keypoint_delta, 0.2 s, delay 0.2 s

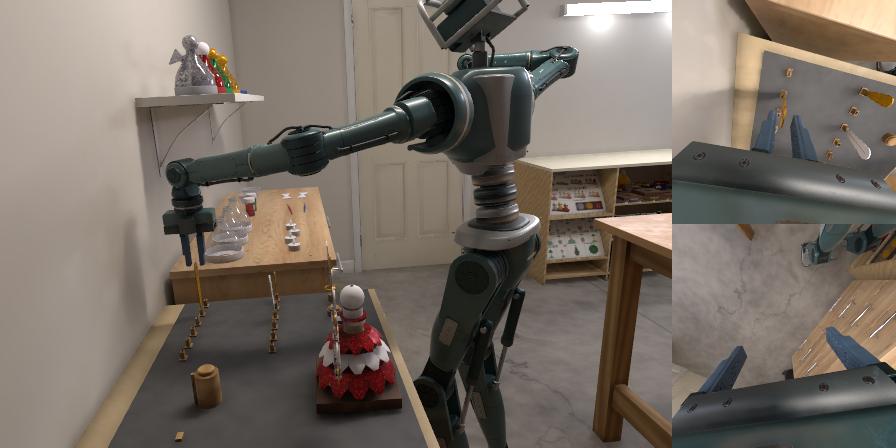R 453 120 1691, 0 100 0, -64 0 -77, 110. L -352 355 1043, -1 100 1, 100 1 9, 20. Base. Camera 1306, -1 26 96, 100 5 0

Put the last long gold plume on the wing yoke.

R500500500 L499521499500500501500500501 B500500500
